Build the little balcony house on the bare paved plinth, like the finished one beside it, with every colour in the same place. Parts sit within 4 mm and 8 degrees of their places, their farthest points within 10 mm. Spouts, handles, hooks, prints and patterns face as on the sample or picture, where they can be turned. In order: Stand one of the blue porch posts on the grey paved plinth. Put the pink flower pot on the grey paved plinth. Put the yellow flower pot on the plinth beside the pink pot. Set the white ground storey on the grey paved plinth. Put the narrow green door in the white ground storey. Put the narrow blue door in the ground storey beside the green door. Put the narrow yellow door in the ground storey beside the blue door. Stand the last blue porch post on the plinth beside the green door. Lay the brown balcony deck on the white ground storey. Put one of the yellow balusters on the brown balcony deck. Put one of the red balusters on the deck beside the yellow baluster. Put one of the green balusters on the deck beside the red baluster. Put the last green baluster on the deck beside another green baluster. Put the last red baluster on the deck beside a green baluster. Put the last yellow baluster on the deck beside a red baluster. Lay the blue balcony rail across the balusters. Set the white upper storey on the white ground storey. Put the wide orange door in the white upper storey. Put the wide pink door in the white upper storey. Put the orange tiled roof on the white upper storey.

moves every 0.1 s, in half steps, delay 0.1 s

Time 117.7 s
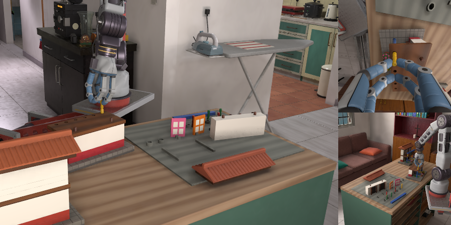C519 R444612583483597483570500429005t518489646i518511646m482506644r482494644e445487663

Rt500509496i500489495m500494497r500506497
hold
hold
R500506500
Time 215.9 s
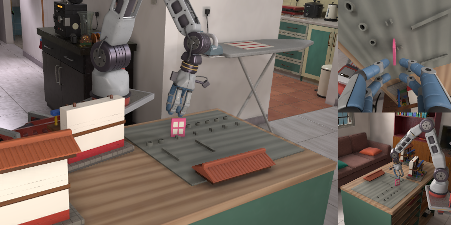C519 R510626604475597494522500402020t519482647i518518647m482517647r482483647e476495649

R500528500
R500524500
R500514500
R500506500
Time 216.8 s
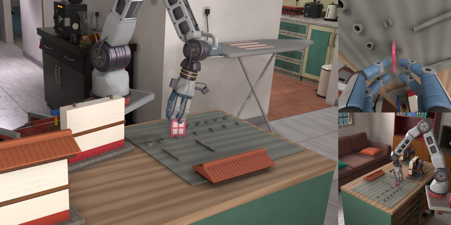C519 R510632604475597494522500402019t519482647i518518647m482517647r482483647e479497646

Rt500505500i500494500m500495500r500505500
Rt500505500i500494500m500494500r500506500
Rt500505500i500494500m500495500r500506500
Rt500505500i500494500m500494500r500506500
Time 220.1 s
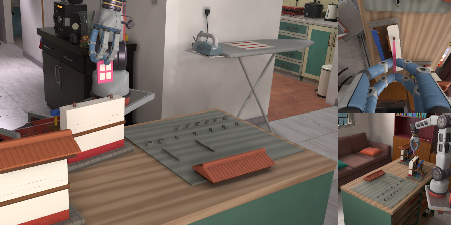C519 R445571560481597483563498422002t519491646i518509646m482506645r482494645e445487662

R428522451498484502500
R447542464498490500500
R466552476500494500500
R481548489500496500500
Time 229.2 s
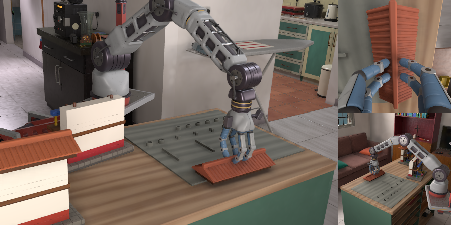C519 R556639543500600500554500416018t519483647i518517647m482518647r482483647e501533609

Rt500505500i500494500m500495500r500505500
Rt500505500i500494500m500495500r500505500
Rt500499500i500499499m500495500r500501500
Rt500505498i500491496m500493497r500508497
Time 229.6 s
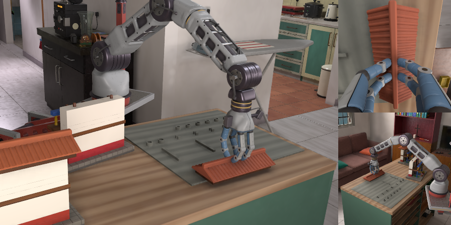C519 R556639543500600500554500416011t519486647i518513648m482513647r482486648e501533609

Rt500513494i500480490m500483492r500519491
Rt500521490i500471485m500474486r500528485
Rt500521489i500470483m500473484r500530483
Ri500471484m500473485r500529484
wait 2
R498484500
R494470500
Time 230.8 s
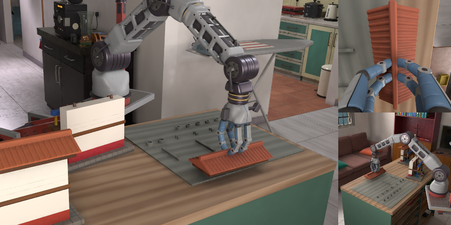C519 R550630544500600499555500416007t519488646i518511647m482511646r482488646e495524612

R409440511502496500500
R405440511502494500500
R401442513
R401444513500494502500
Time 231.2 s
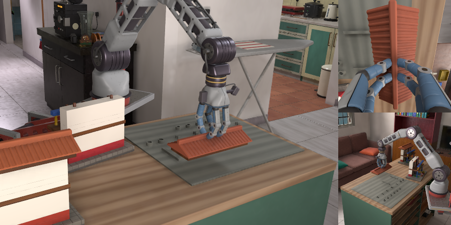C519 R531618546500600500558500418007t519488646i518511647m482511646r482488646e481511618

R401446511500494502500
R403446511
R403446513500496500500
R403446513500494500500
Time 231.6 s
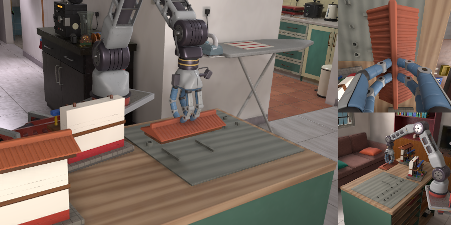C519 R510607549500600500560500420007t519488646i518511647m482511646r482488646e469502626

R401446511500494502500
R401446511502496502500
R401446513502496502500
R403444511500494502500
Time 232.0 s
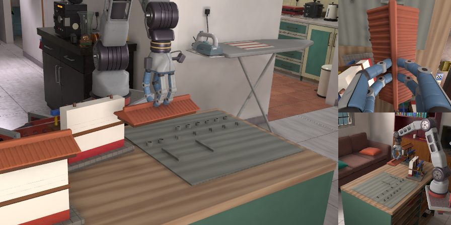C519 R490597551500600500563500422007t519488646i518511647m482511646r482488646e458495634

R403446513500494502500
R401448511500496500500
R397452511500496500500
R397460513500494502500
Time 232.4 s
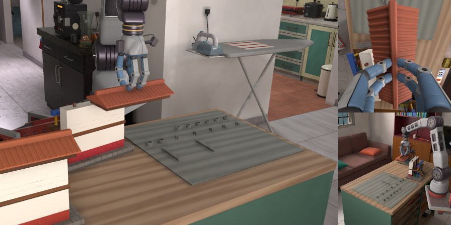C519 R472587553500600500566500425007t519488646i518511647m482511646r482488646e451492641

R403474513500494502500
R413488510500496502500
R434506507
R456518505500498500500
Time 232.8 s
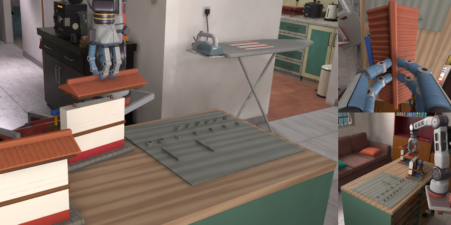C519 R451582556500600500569500427007t519488646i518511647m482511646r482488646e445490647

R478528504
R488528501
R498518502
R500504500
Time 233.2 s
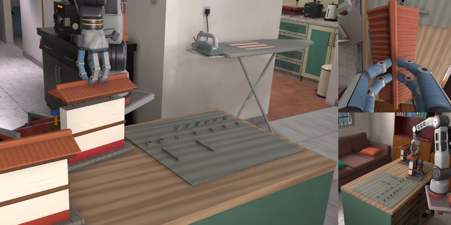C519 R445587557500600500569500428007t519488646i518511647m482511646r482488646e444490646

hold
hold
R500500500502498502500
R498504500
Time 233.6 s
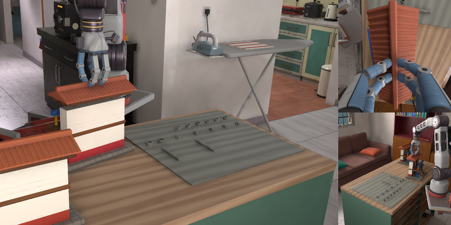C519 R445588557500600500569500428007t519488646i518511647m482511646r482488646e444490646

R498508500
R500510500
R500510500
R500510502
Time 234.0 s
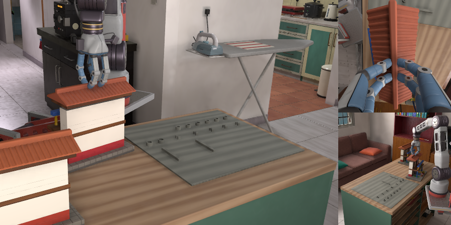C519 R445589557499600501570501428007t519488646i518511647m482511646r482488646e444491644

R500510500
R500510500
R500508500
R500508500
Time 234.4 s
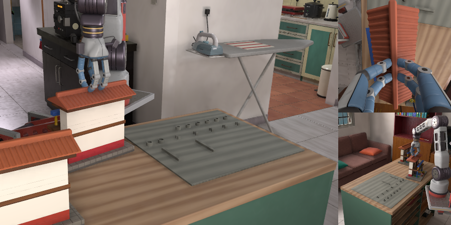C519 R445592557499600501570501428007t519488646i518511647m482511646r482488646e444491643

hold
R500504500
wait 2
Rt500510496i500485494m500486494r500515494
R500500500t500501500i500499500m500499500r500501500
Rt500499500i500501500m500501500r500499500
hold
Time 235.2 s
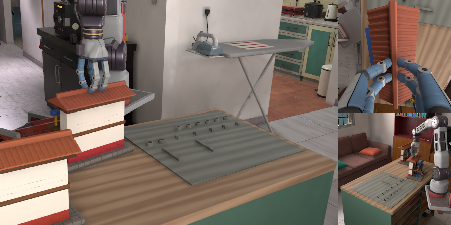C519 R445592557499600501570501428010t519486647i518513647m482513647r482486647e444491643

Rt500500499i500500499m500500499r500500499
R500500500t500499500i500501500m500501500r500500499
Rt500495500i500505500m500505500r500496500
R500498500t500491500i500511500m500510500r500491500
R500490500t500489500i500512500m500512500r500488500
R500480502t500490500i500511500m500511500r500489500
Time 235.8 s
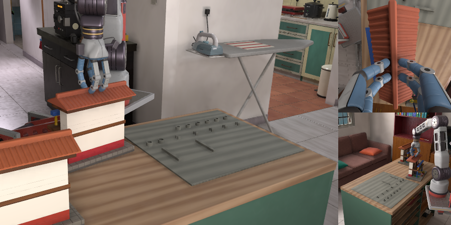C519 R445592557499600501570501428025t519479647i518520647m482520646r482480646e444491644

R500466502
R500454500
R500438500
R500426500
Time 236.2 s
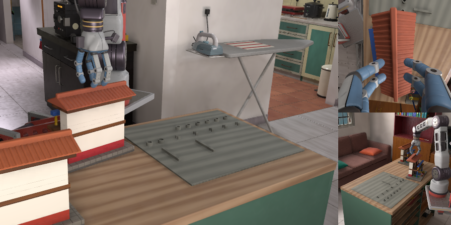C519 R445584557499600501570501428041t519471647i518528647m482528646r482472647e444490647

R500426500
R500438500
R500464500
hold
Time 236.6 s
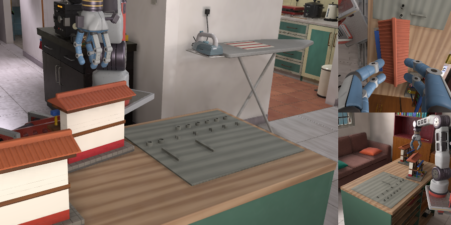C519 R445570557499600501570501428041t519471647i518529647m482529646r482471647e444489650

R500500500
hold
hold
hold
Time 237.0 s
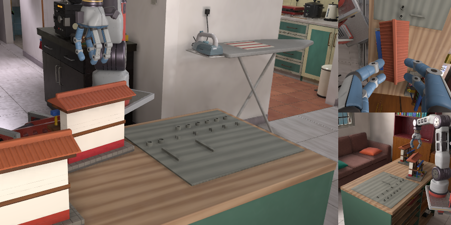C519 R445570557499600501570501428041t519471647i518529647m482529646r482471647e444489650

hold
hold
hold
hold
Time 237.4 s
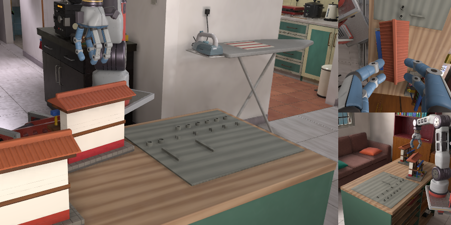C519 R445570557499600501570501428041t519471647i518529647m482529646r482471647e444489650

done
